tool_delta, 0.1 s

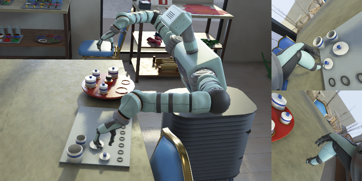R -140 614 1633, 0 100 0, -97 0 -24, 57, tips 13 4 105, 17 74 105, 3 74 105. L -67 687 834, 0 100 0, 94 0 34, 25, tips 13 -20 105, 18 -58 106, 3 -58 106. Base. Camera 765, 3 48 88, 100 -7 0

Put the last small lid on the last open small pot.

R500500500500500500501t500499500i500500500m500500500 L500500502500500500501t500500500i500500500m500499500 B500500500
